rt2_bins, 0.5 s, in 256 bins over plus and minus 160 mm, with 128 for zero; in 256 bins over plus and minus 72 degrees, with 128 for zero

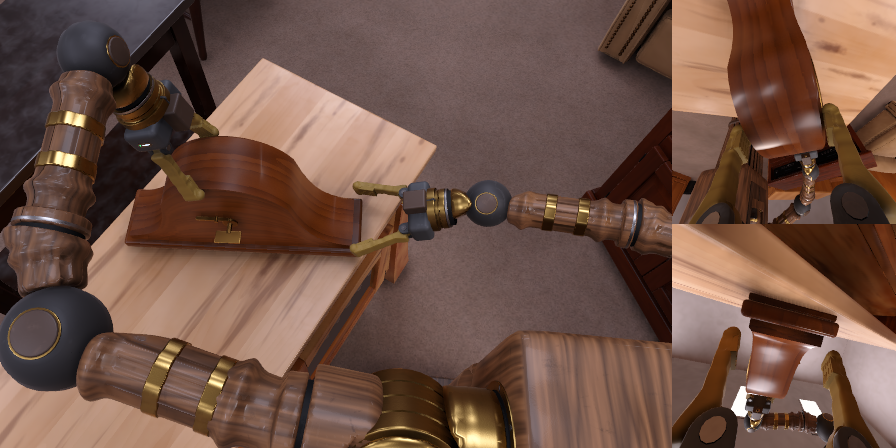R 400 297 857, -4 94 -34, -100 -5 -1, 100. L 388 528 1021, -1 -31 -95, 100 1 -1, 89. Camera 13 283 1648, 43 6 -90, 10 -99 -2

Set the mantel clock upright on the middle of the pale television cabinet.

0 128 139 123 128 128 128 0 128 128 128 128 128 128 51
